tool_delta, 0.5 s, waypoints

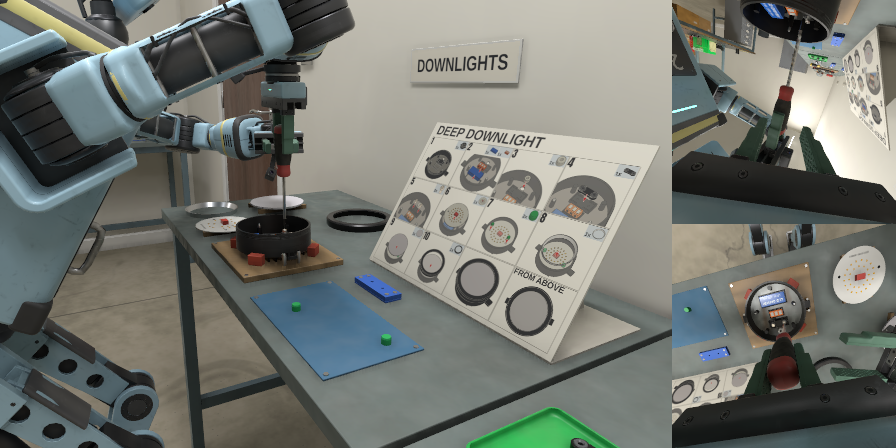R -101 117 948, 0 100 1, -48 -1 88, 29. L -114 130 1035, 18 0 -98, 98 0 18, 46. Base. Camera 335, 0 28 96, 100 -1 0

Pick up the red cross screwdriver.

R500500500499500372472 L500499500500499500500 B500500500
